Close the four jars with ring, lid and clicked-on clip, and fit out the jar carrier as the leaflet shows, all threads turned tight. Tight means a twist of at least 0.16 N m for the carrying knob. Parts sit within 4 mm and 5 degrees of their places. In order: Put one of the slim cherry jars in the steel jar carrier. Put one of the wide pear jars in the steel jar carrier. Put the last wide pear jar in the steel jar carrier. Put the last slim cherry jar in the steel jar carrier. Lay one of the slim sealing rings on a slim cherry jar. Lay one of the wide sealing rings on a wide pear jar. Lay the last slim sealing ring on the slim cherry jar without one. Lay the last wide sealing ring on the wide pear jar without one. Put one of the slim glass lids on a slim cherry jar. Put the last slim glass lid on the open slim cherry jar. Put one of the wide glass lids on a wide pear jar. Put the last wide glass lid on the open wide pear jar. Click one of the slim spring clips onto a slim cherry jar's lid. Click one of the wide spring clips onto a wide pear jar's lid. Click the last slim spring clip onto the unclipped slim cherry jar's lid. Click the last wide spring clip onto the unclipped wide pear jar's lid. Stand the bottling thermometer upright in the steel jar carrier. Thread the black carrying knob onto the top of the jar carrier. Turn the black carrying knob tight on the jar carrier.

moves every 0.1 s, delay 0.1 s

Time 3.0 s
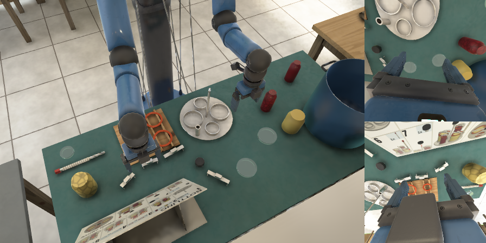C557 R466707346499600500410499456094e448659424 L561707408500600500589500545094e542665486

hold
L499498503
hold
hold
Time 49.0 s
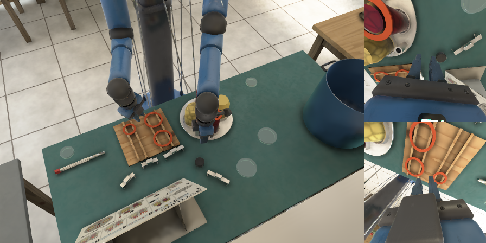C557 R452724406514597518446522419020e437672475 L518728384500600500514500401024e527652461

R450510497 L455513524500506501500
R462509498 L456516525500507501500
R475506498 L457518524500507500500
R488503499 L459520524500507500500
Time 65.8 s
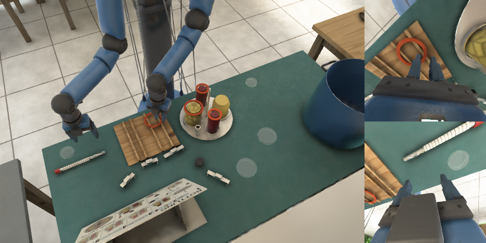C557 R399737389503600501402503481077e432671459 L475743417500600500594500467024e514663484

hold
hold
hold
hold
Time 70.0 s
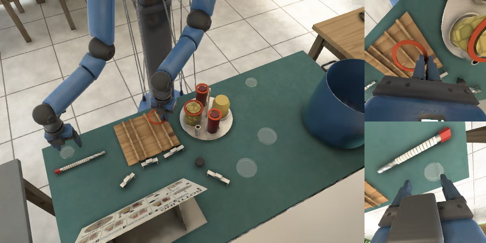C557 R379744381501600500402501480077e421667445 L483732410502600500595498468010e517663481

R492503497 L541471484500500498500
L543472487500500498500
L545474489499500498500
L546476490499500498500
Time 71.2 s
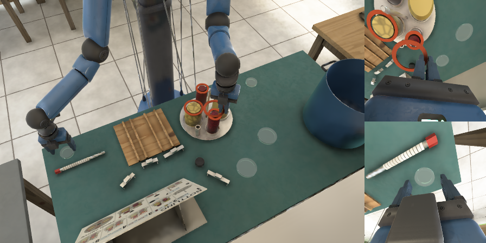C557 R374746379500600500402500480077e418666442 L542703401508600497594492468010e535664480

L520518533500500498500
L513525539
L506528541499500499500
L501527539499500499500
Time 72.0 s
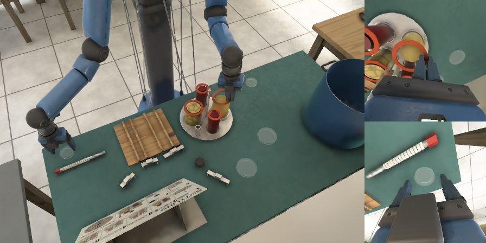C557 R374746379500600499402500480077e418666442 L551720428512599496594487468010e535672509

L500500500
hold
hold
hold
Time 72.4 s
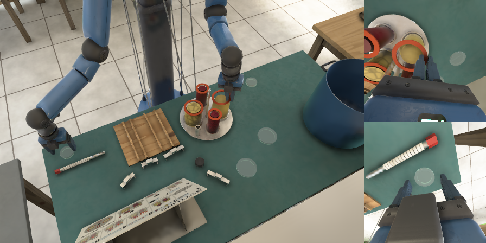C557 R374746379500600500402500480077e418666442 L551721428512599496594487468010e535672509

R501507501 L501502500
R502515501 L501504500
R501516500 L501505499
R500513500500500500460 L501505499
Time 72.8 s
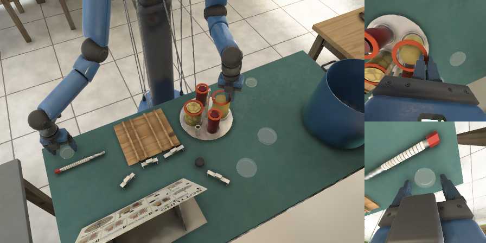C557 R374750379500600500402500480077e418665441 L551722428512599496594488468010e535672510

R500507500500500500460 L502503500
R500501500500500500460 L502501500
hold
R500500501500500500460 L500500500
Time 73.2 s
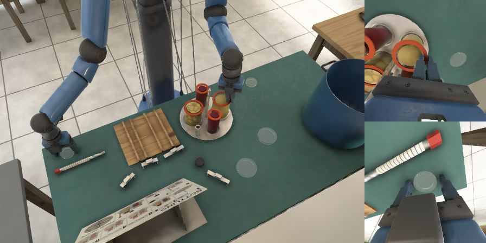C557 R374753379500600500402500480065e417665440 L552723428512599496594488468010e535672509

R500500501500500500490
R500500501500500500490
R500500500500500500490
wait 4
L500500500500500500510
L500500500500500500508
hold
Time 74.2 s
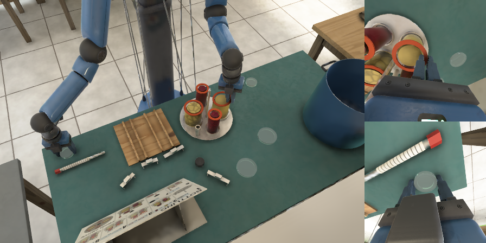C557 R375753379500600500402500480057e417665440 L552723428512599496594487468010e535672509

hold
hold
hold
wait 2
R500493500 L501493501500500501500
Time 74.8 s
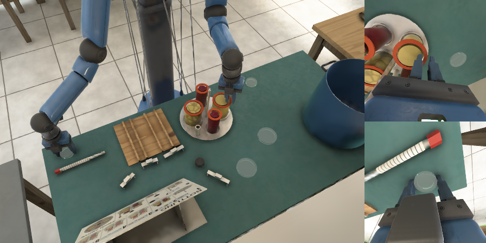C557 R375753379500600500402500480057e417665440 L552723428512599496594487468018e535672509

R503486500 L502487504499502501540
R516482503 L509485516498506503540
R530482506 L516488530497510505540
R541482509 L522496537496512506540
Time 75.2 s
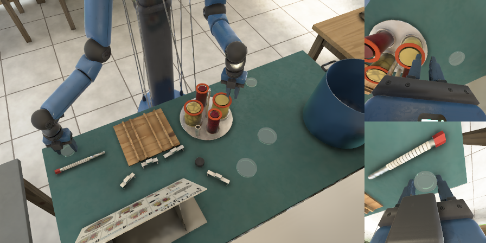C557 R379747380500600500402500480057e420667443 L555718433508599494592490462031e535672513

R548482510 L526505540496513506538
R551483510 L528515540497513506500
R551484509 L528522538497513505500
R551485509 L527526536497512505500
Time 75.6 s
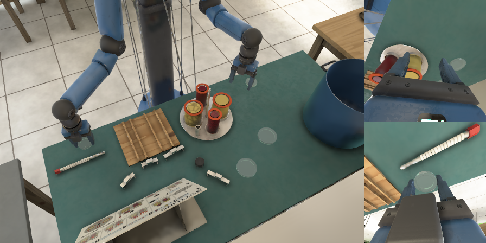C557 R400739384499600499402499481057e431671455 L566722450496599487584496445076e530672526

R552486509 L527528536497511505500
R552486509 L527528537497510504500
R552487509 L527528537498509503500
R553487509 L526528537498509503500
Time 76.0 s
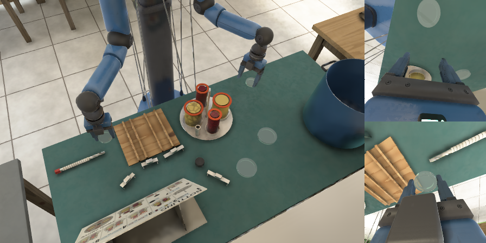C557 R422733388499600499402499481057e437672466 L578734466486598483574499432076e524671527

R553487509501500499500 L524527534499508503500
R552488509 L518521526500505502500
R552488509 L511513517500503501500
R553488510 L506506508
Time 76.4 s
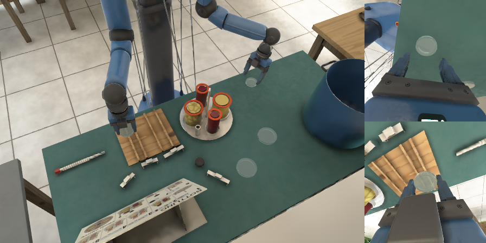C557 R445727392499600500402499481057e438672472 L587744480480596482567500426076e526672521

R553488509 L502502502
R552488509
R553488509
R553488509
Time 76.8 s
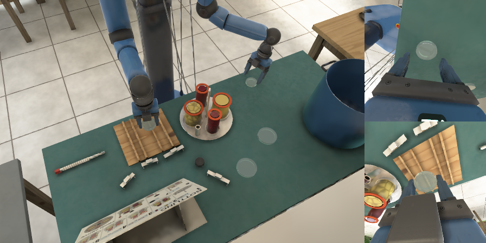C557 R468722397500600499402499481057e437672471 L587745481480596483566500425076e527672520

R553488508
R553487509501500500500
R553487509
R553487509
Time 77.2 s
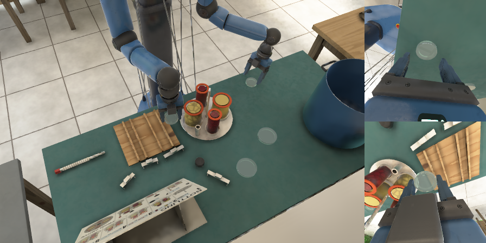C557 R491717401499600499402499481057e442672464 L587745481480597483566500425076e527672520

R553487509
R553490509
R553494509
R552501509
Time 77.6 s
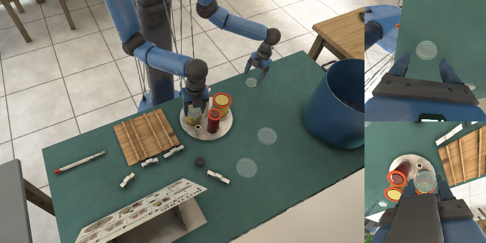C557 R514712405499600500402499481057e453670456 L587745481480597483566500425076e527672520

R548508508
R536510505
R522509503
R510505502
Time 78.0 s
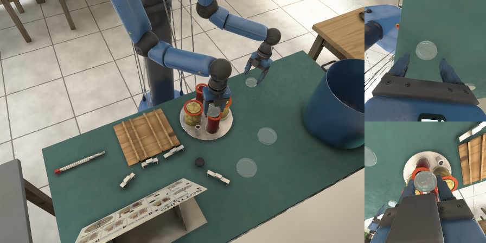C557 R532715408499600500402499481057e465666451 L588745481480597483566500425076e527672520

hold
hold
hold
R499503498 L500508500
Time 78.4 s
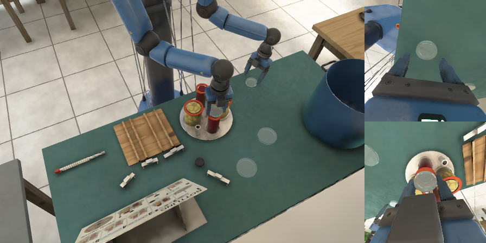C557 R534716408500600500402500481057e467665451 L587745481480597483566500425076e527672520

R499505497499500500500 L500516499
R499506498 L500516499
R500507500 L500513500500500499460
R500507500 L500507501500500499460
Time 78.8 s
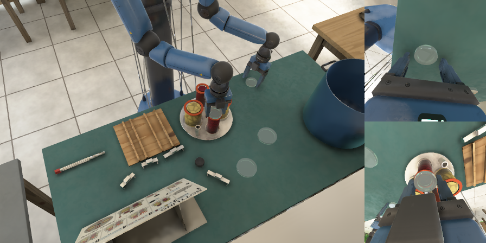C557 R533719408500600499402500481057e466666451 L588751480480596483566500425076e528672520

R500505500 L499502501500500500460
hold
R499501500 L500500500500500500460
L500500500500500500460
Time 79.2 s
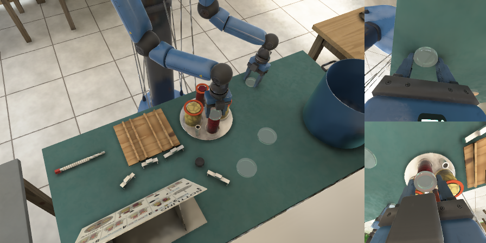C557 R534720408500600499402500481057e466666451 L587752481481597483566500425057e528672520

L500500500500500500490
L500500500500500500490
L500500500500500500490
R500501500
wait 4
R500501500500500501513
hold
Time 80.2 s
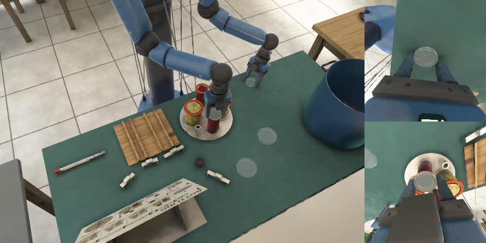C557 R534720407501600499402500481057e466666451 L587753481480597483566500425057e528672520

hold
hold
hold
hold
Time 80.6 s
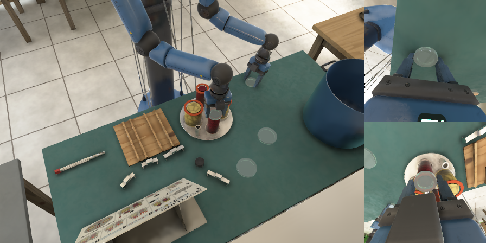C557 R534720408500600499402500481066e466666451 L587753481480597483566500425057e528672520

hold
hold
R500492500 L500492499
R499485498 L499484497500499500500
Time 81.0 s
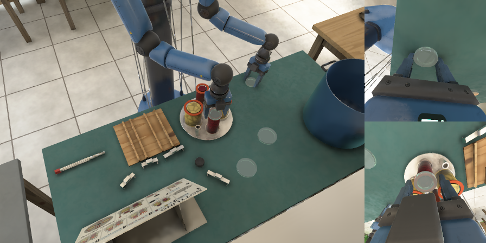C557 R534720408500600499402499481070e466666451 L587752481480597483566500425057e528672520

R493482489 L493479489500495500500
R486482478 L486476478500491500500
R480482467 L479471470500488500500
R476483459 L474469468500485500500
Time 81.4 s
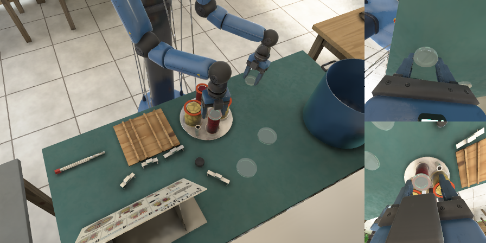C557 R530712401500600499402500481070e466665449 L583742474483597481573500432057e525672522

R474487456 L469468470499484501500
R474492456500500500500 L465467473499484501500
R475494457 L462467478499484501500
R476494459 L460468483499484501500
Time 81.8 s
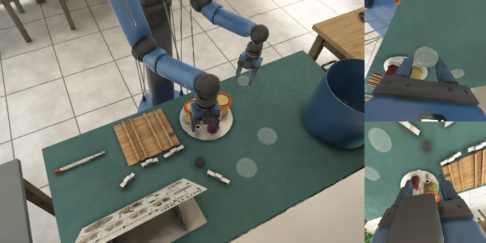C557 R518707381500600499402500481070e465663441 L569728461488597478588499452057e521670530

R481495469 L459469486499484501500
R488497480 L458469486499483501500
R494499491 L459469486500483501500
L459468484500483501500
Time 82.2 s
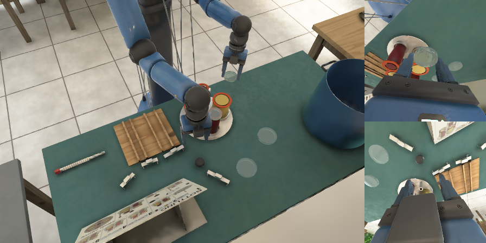C557 R511706369500600499402500481070e465660433 L551714454494597475597499476057e523668541

L460469482500482501500
L460470481500482501500
L460470481500483501500
L462471483500484500500
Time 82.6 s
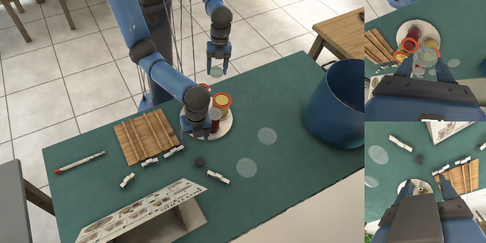C557 R511706369500600499402500481070e464660433 L534700447501597474600500502057e534670539

L471478489500487500500
L481486494500492501500
L491493497500496501500
hold
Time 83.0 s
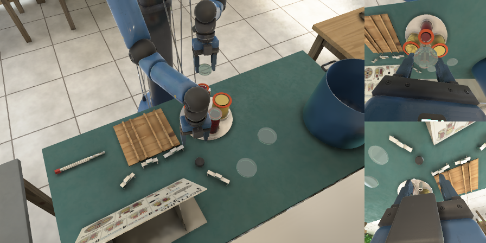C557 R511706369500600499402500481070e464660433 L522692442505597475598500519057e537672527

hold
hold
L499500500
R500504500e500504500 L499504500e500505500
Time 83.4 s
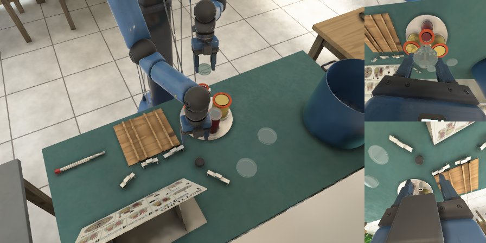C557 R511706369500600499402500481070e464660433 L522692442505597475598500519057e537672526

R500512500e500512500 L500511500e500512500
R500519500e500518500 L500518500e500518500
R500524500e499520500 L500524500e501520502
R500525500e499521500 L500525500e501520503
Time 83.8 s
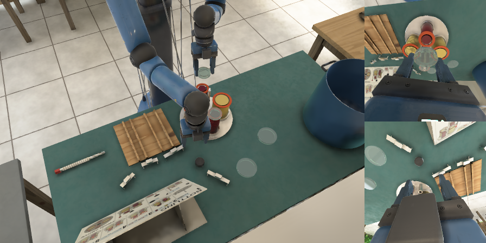C557 R511712369500600499402500481070e464665433 L522698442505597475598500519057e537676526

R500521500e500520500 L500521500e500520501
R500518500e500520500 L500519500e500520500
R500518500e500520500 L500518500e500520500
R500519500e500520500 L500519501e500520500
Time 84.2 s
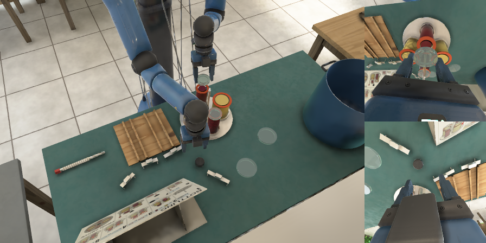C557 R511722369500600499402500481070e464674433 L522708442505597475598500519057e537685527

R500518500e500520500 L500518500e500520499
R500513500e500519499 L500513500e499520497
Re500511499 Le499512497
hold
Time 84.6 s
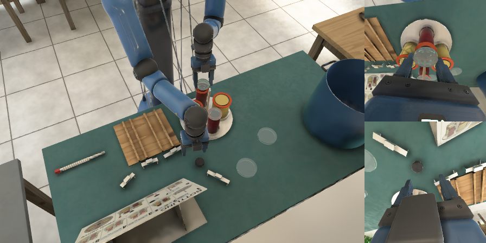C557 R511729369500600499402500481070e464682433 L522715442505597475598500519057e537694526

hold
hold
hold
R500501500 L499504500
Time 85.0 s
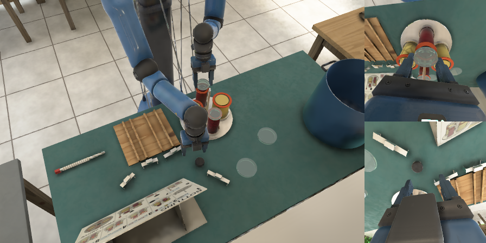C557 R511729369500600499402500481070e464683433 L522715442505597475598500519057e537695526

L499507500
L499507500
L499507500
L500507500
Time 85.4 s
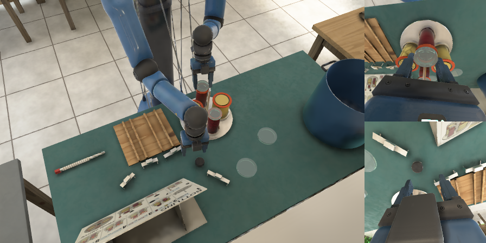C557 R511729369500600499402500481070e464683433 L522718442505597475598500519057e537695527

L500506500
L500504501
hold
hold
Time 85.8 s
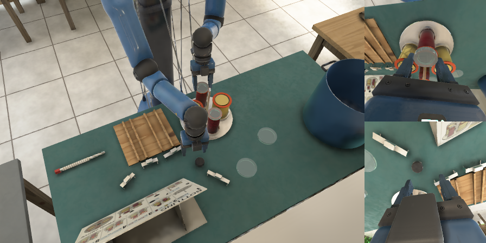C557 R511729369500600499402500481070e464683433 L522720442505597474598500519057e537694528

L500501500500500500513
hold
hold
hold
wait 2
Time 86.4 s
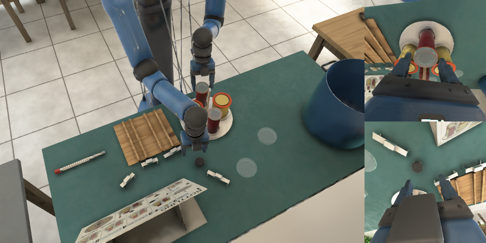C557 R511729369500600499402500481070e464683433 L522720442505597474598500519070e537694528

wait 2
R506500498499497499524 L500492500
R514500496497494497500 L501485500500500500524
R525501493494491496500 L506483502500503500500
R534502490492488495500 L514484504500507500500
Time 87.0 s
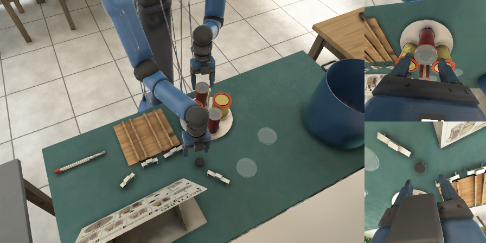C557 R514729368502600497403501476070e465683433 L522717442505596474598500519070e537695527

R539503489491486494500 L527488506500511500500
R541503489490485493500 L539493508500515500500
R541503490490485493500 L546498508500516500500
R541504491490485493500 L549503506500516499500
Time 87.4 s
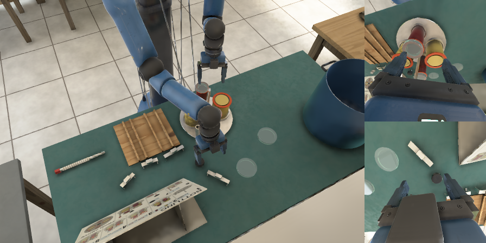C557 R530730363512598486410505457094e471680431 L533711445500596474600501503094e535694529

R541506491490485493500 L549508503500516499500
R541509492490485493500 L548512498500515499500
R540513495490485493500 L546517492500515499500
R538516499490485493500 L544521487500515499500
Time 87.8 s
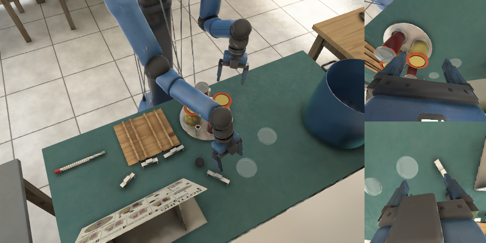C557 R549733360526594476423505437094e477676430 L555714446494596474598501479094e530695526

R536519502490485493500 L540523481500514499500
R532520504491486493500 L536524475500514499500
R523517505493490495500 L531524469500513499500
R515511504495494496500 L526524464500513499500
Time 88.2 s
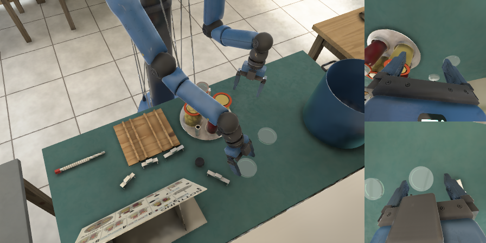C557 R564741360541587471439502420094e482672429 L572724438488596476590500457094e537695514

R507506502498497498500 L522523461500513499500
L520521459500512499500
L520520458500512499500
L519520458500512499500
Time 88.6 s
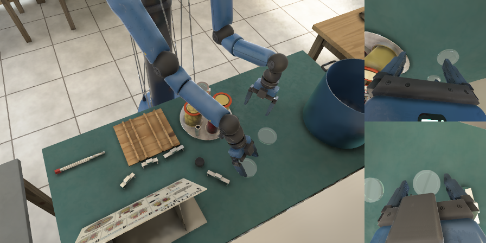C557 R569745361545584470444500417094e484671429 L583735422484597479580500440094e547692499

L519520458500511499500
L518518461499510500500
L513512471499507500500
L508507482500504499500
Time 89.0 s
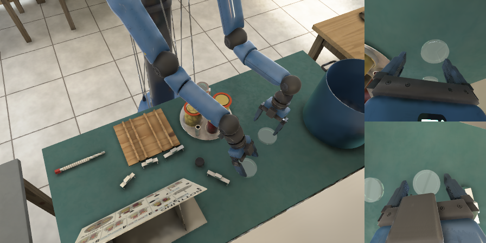C557 R569745361545584470444500417094e484671429 L592743405480596482569501427094e559684481

L503503491
hold
hold
hold
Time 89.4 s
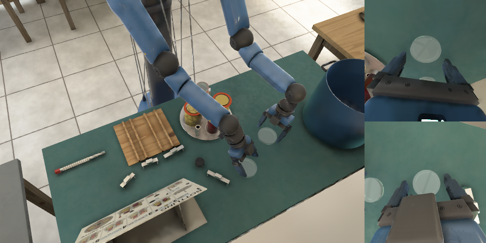C557 R569745361545584470444500417094e484671429 L594745400480597483566500425094e562681476

R500507500
R500514501
R500516501
R500513500
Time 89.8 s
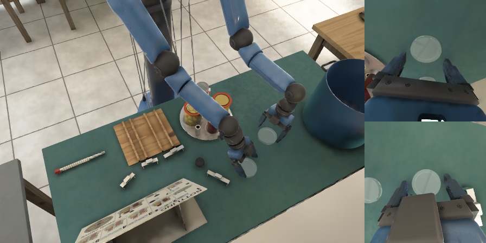C557 R569748362545584470444501417094e486669428 L594745400481597483566500425094e562681476

R500507500
hold
hold
R500499501500500500460
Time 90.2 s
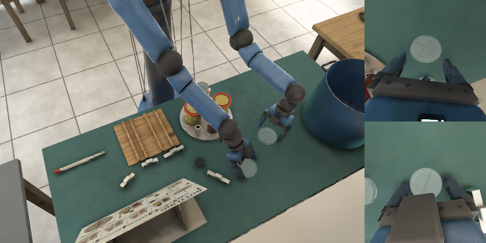C557 R569751361545584470444500417094e488666426 L594745400481597483566500425094e562681476

R500500501500500500460
R500500500500500500460
R500499500500500500460
R500499500500500500490
